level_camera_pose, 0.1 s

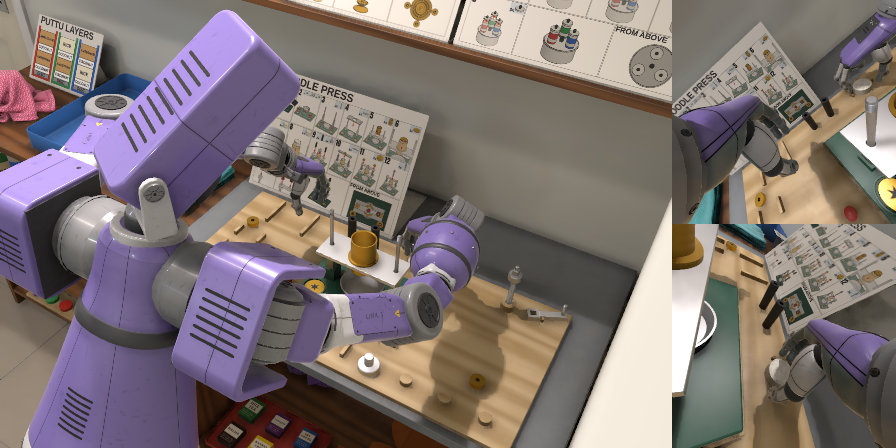R 188 1056 1110, 0 100 1, -41 -1 91, 52, tips 15 13 124, 24 80 125, 7 80 125, -10 40 66. L -53 939 1160, 0 100 0, -63 0 -77, 44, tips 15 -17 124, 24 -76 125, 7 -77 125, -10 -40 66. Base. Camera 1100, 0 65 76, 100 -1 0
R547764527500600501459499591052t500500500i500500500m500500500r500500500 L487735540500600500437500423044t500500500i500500500m500500500r500500500 B500500500

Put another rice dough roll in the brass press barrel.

R547765528500600501459499591045t500504500i500495500m500495500r500500499 Lr500500499
